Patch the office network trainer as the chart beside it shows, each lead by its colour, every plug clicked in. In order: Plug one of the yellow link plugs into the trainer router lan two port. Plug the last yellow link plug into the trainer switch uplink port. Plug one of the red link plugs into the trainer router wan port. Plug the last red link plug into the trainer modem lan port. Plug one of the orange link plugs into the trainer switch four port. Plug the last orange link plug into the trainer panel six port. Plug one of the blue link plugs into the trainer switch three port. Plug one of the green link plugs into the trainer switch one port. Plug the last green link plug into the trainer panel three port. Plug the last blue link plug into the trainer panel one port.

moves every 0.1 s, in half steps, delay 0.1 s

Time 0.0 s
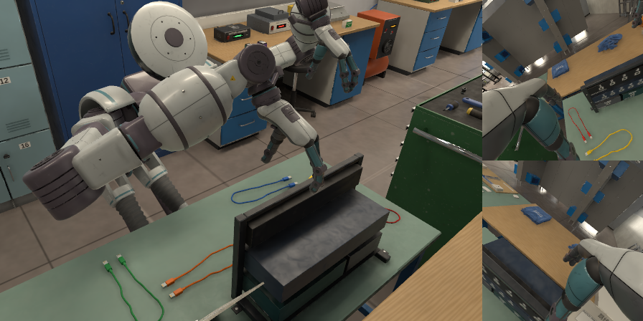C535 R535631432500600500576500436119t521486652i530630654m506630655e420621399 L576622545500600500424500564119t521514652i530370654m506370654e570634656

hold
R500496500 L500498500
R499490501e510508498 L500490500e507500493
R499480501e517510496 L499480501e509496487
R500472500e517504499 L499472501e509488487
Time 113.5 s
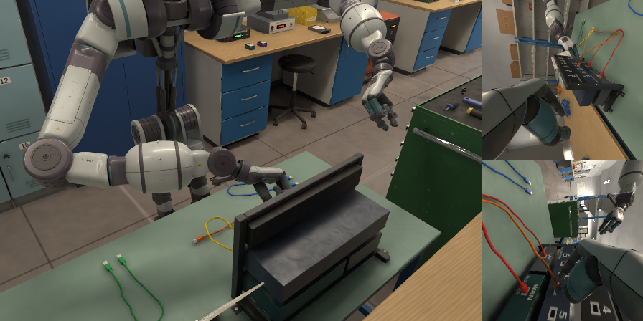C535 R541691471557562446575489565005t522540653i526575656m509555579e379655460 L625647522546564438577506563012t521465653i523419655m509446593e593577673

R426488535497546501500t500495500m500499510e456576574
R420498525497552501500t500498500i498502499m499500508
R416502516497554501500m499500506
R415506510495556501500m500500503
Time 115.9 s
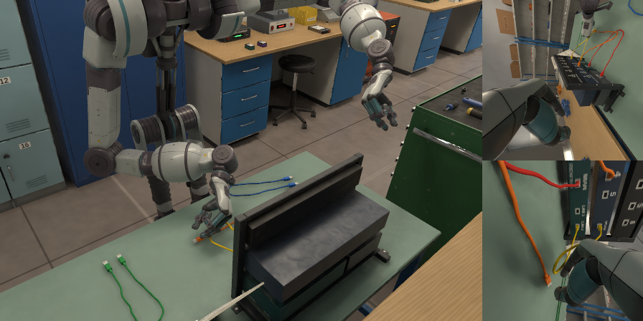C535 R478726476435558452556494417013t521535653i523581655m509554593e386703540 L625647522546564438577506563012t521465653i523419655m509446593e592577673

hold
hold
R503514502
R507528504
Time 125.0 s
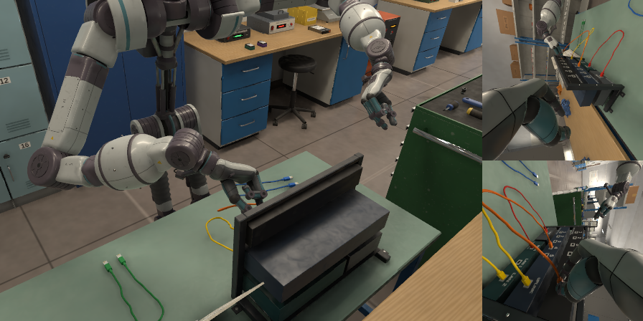C535 R519673440549562438578501563000t521544653i525571656m509555579e371674481 L625646523546564438577506563012t521465653i523419655m509446593e593577673

R497502501
R495502504
hold
Rt505529489i505469486
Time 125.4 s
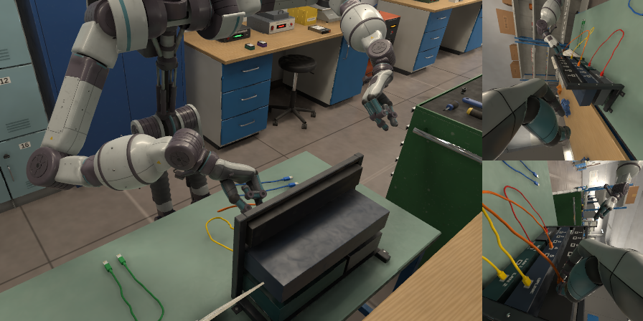C535 R518674441549561438578501563000t520544653i525571656m509555579e370674481 L626647522546564438577506563012t521465653i523419655m509446593e593577673

R498500503
hold
Rt504522492i504476490 L497502501
R499500502t501508498i501492498 L484514507498494496500
Rt501500500i501500500 L469530514492488490500
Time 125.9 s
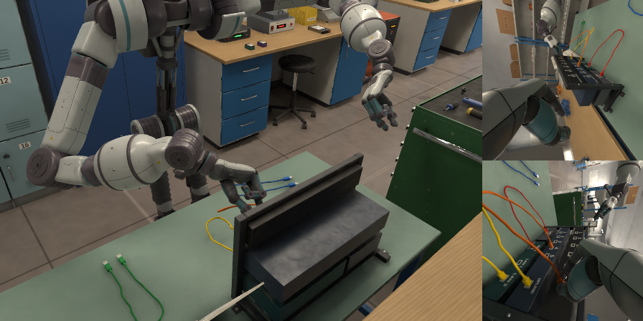C535 R518674441549561438578501563000t520544653i524572655m509555579e370674481 L625647522546564438577506563012t521465653i523419655m509446593e592578674

Rt500499500i500501500 L448548521486482489500
R499498502 L434560526481478489500
R490492513t501499500i500500499e496504507 L424566530477472491500
R480482523t501498499i500502499 L422568530478468494500
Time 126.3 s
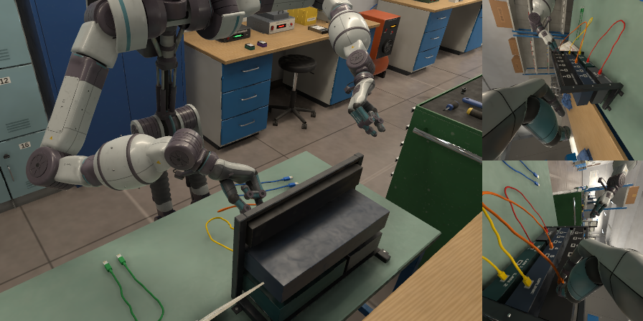C535 R518673441549562438578501563003t519542653i524574656m509555579e370675482 L615658527559554440568508573012t521465653i523419655m509446593e589582681

R459470529t501494500i499507499m500499503 L421570532482464499500
R441458525t501492500i499509500m500500505 L421572532486462501500
R431456499503500499500t501495500i499506500m500497507 L423572529489462503500
R429456463t501498500m500500508e432450485 L422574526492462505500
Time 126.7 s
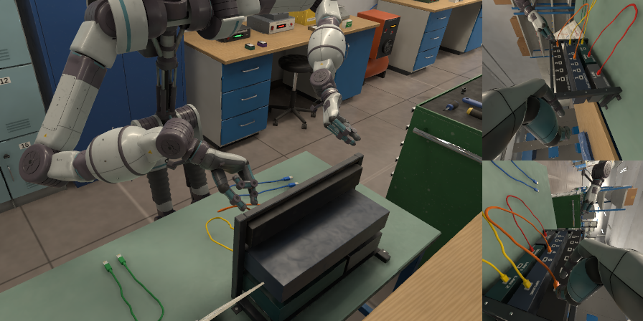C535 R508666447549561438578501563013t521535653i523581655m509555582e359670482 L600672534574547451547517587012t521465653i523419655m509446593e593586674

R432462434504500500500e437444481 L423572524496460507500
R438466424i500499500m500501505e443444478 L425574525499460509500
R442472417503500499500e452446479 L424574527502460508500
R446472415504498498500m500500503e459452483 L424574527505460508500
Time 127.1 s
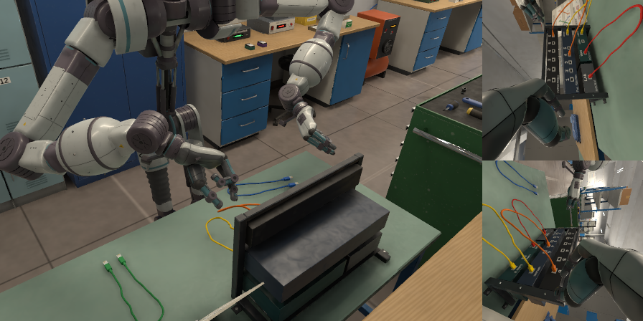C535 R494659434549563440578500563013t521535653i523582655m509554590e347659478 L585688540581550471520522595012t521465653i523419655m509446593e601593649

R447470413m500500502e468456483 L425572525509458508500
R449474414503500499500m500500502 L426574523512460507500
R449478414 L428578523515460506500
R449474414503500499500 L435580520515462506500
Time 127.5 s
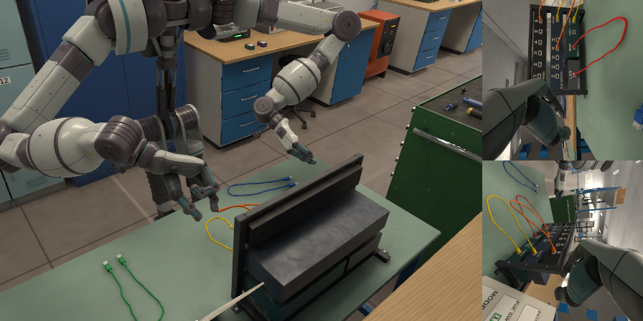C535 R483653416550564442577497563013t521535653i523581655m509554593e341650474 L570703547583556498491516598012t521465653i523419655m509446593e601614624

R450474419 L444584516515464506500e466604417
R455476427 L456584511515468506500e464592435
R463480441501502498500 L474572505510478503500e469574470
R474490457 L489556503e477556507
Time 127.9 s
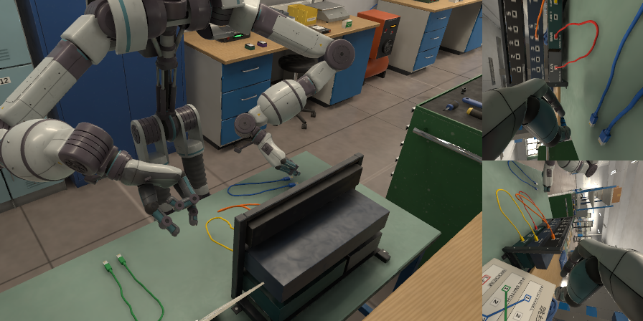C535 R473648400551564443577496564013t521535653i523581655m509554593e340646472 L559720551577559523467506594012t521465653i523419655m509446593e595633612

R487492478 L497530501e488528516
R496496495 Le497508510
hold
hold
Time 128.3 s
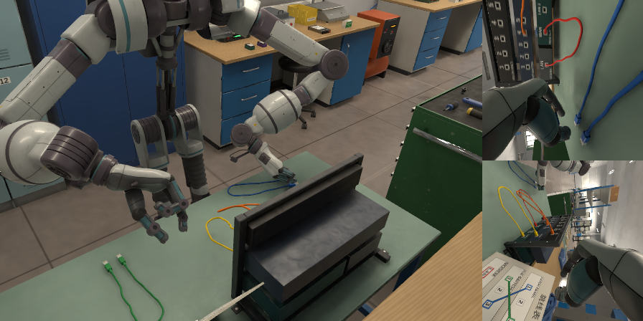C535 R471646396551564443577495563013t521535653i523581655m509554593e340645472 L558725552577559526465505594012t521465653i523419655m509446593e593637614

hold
hold
R500500500 L502514497e495514513
L503528495e487530525
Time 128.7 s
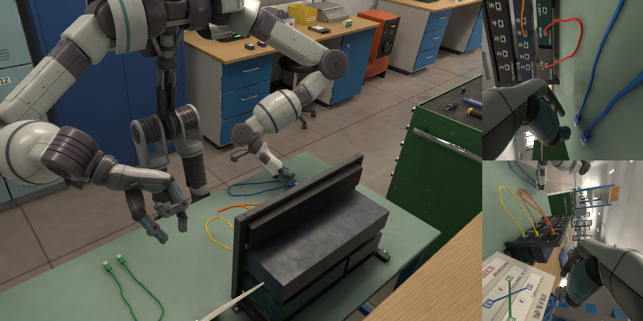C535 R471647396551564443577495563013t521535653i523581655m509554593e340645472 L558726551577559525465505594012t521465653i523419655m509446593e592638614

L502536497e483538532
L499534497e483534529
L499526497497502501500e488522521
L500518500
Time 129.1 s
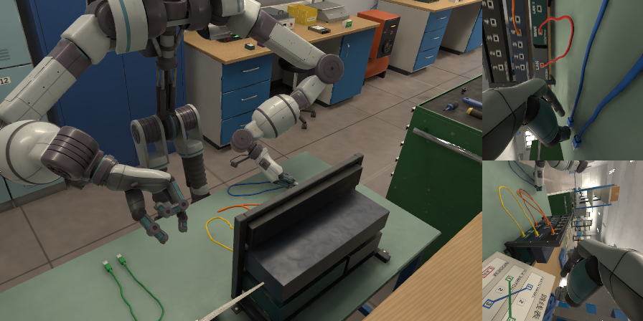C535 R471647396551564443577495563013t521535653i523581655m509554593e340645472 L559733550577559526465505594012t521465653i523419655m509446593e589645620

L500510500
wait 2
Lt501500501
hold
Lt501496500i500504500
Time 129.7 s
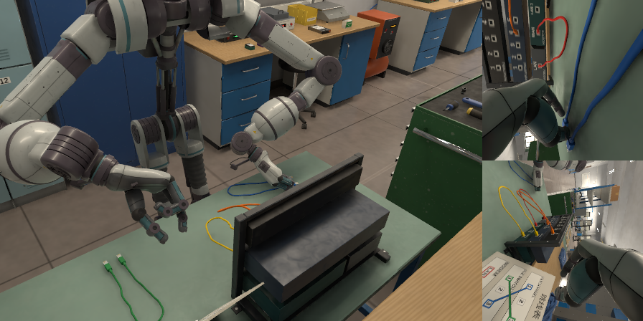C535 R471647396551564443577495563013t521535653i523581655m509554593e340645472 L558734550577559525466505594012t520465653i523419655m509446593e589645620

Lt501495500
Lt501494500i500504500
Li500504500
Lt501495500i500504500
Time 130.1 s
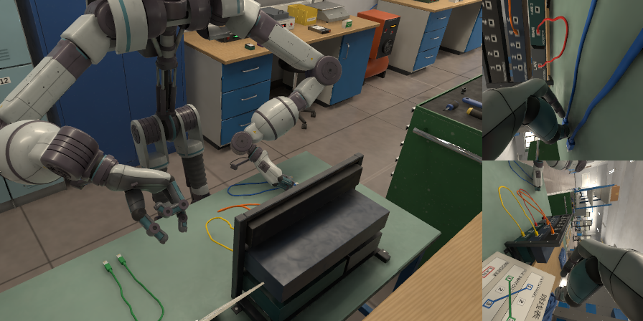C535 R471647396551564443577495563013t521535653i523581655m509554593e340645472 L559734550577559525466505594005t520460653i523423655m509446593e589645620

Lt501495500i500505500
Lt501495500i501505500
Lt501497500i501506500
Lt501495498i501506498m500500499
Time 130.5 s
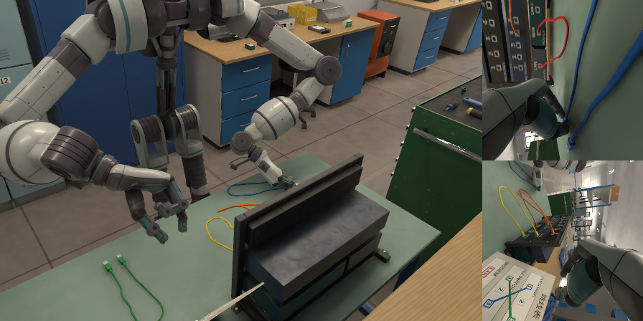C535 R471647396551564443577495563013t521535653i523581655m509554593e340645472 L558734550577559524466506594001t521457654i524425656m509446593e589645620

Lt502489496i502511496m500500496
Lt502484495i503516494
Lm500500496
Lm500500496
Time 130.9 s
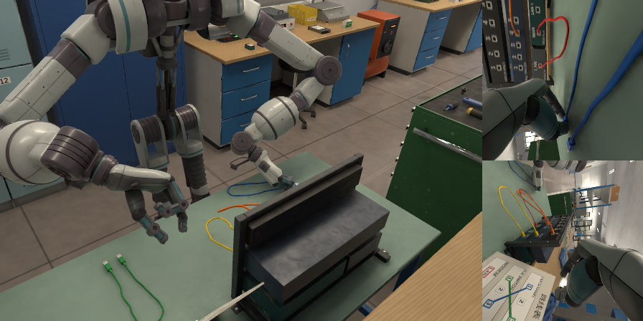C535 R471647396551564443577495563013t521535653i523581655m509554593e340645472 L559734550577559524466506594000t521455653i524426655m509446589e589645620

Lm500500496
Lm500500496
hold
L500500500m500500496
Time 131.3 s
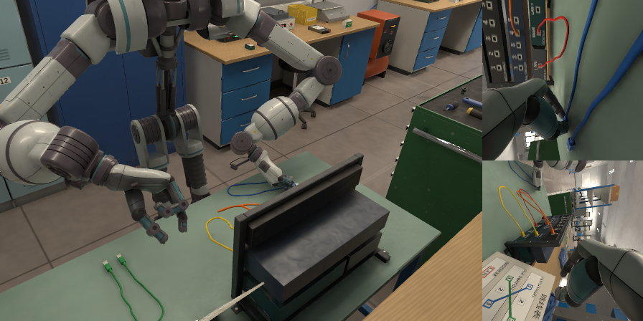C535 R471647396551564443577495563013t521535653i523581655m509554593e340645472 L559734550577559524466506594000t521455653i524426655m509446584e589645620

L500486500
L501468498502502501500m500500496
L496446486500514500500t501491497i501512496m500499497
L492432470500528500500t501495499i501508498e526448504
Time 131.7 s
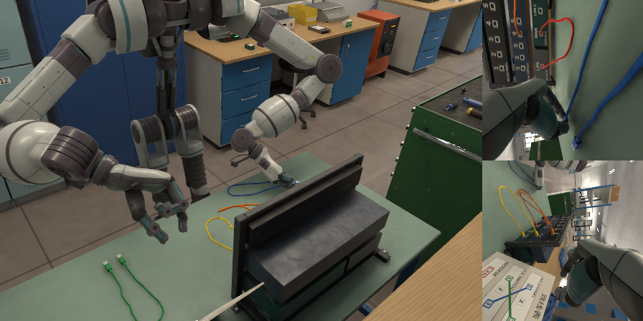C535 R471647396551564443577495563013t521535653i523581655m509554593e340645472 L558728549578559521470505595000t521455653i524426655m509446580e591642622

L487430448500538500500m500499499e529440494
L483434430501542503500t501492498i501509497e529440490
L480444421501546503500t502490497i502510497e526442488
L481448414499546502500t502488496i502512496e523442485
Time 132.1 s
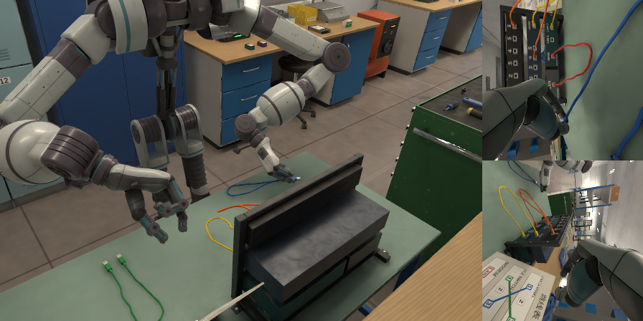C535 R471647396551564443578495563013t521535653i523581655m509554593e340645472 L555714535580560498499505600000t521456653i524427655m509445579e596630619

L482452413499546502500t502487496i502513496e521440484
L482458413501546503500t502486495i502515495e519438483
L482460413501548503500t502485495e518438485
L484458409501548503500e516434484
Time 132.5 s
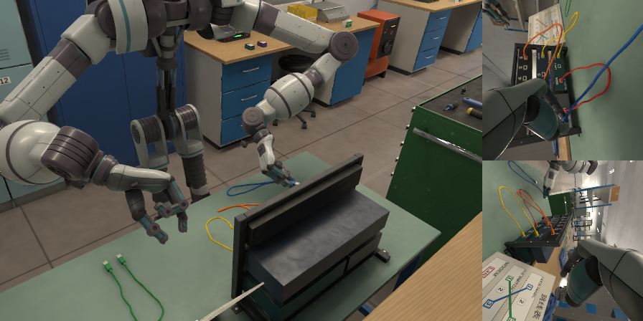C535 R471647396551564442577495563013t521535653i523581655m509554593e340645472 L551705515575560472531505595000t521455653i524427655m509445579e600617615

L487460408501548503500e514438488
L491460406501548503500e510456499
L496466405501548503500e508460498
L503472404500546504500e507454483
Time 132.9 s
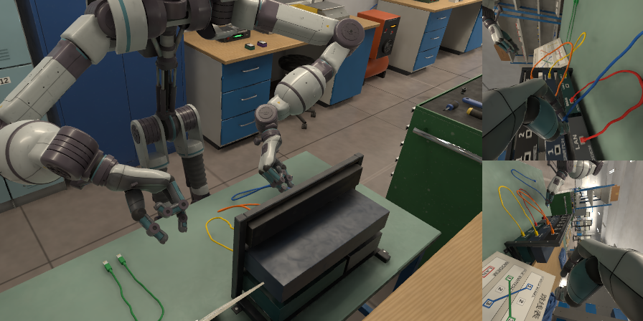C535 R471647396551564443577495563013t521535653i523581655m509554593e340645472 L547697495562560450561504579000t521455653i524427655m509445579e603608613

L517478408500540504500
L529494420502532504500
L530506441501520503500
L526506460
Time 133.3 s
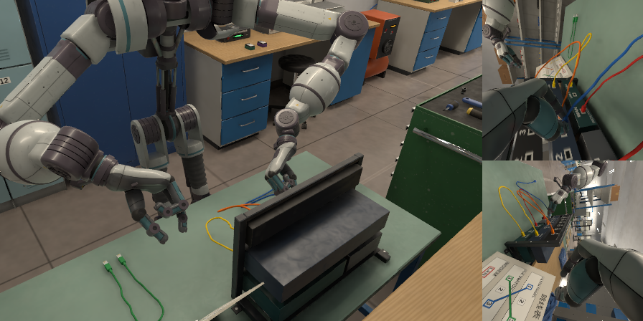C535 R471647396551564443578495563013t521535653i523581655m509554593e340645472 L551694478549561437577504564000t521455653i524427655m509445579e603601608

L515506483
L506500494500500500500t502490497i501511496
Lt502494499i501507498
hold
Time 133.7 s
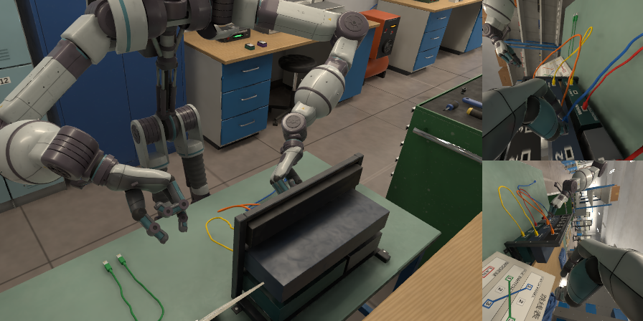C535 R471647396551564443577495563013t521535653i523581655m509554593e340645472 L553695476548561437577505563000t521456653i524427655m509445579e603602607

hold
hold
hold
hold
